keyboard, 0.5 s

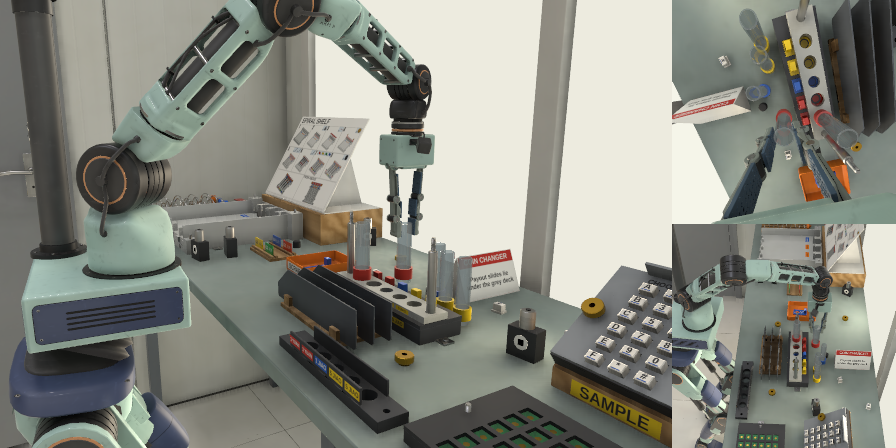R 140 231 1055, 0 100 0, -87 0 -50, 30. Base. Camera 383, 0 21 98, 100 0 0

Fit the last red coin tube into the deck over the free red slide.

> a34 r40 s40 x5
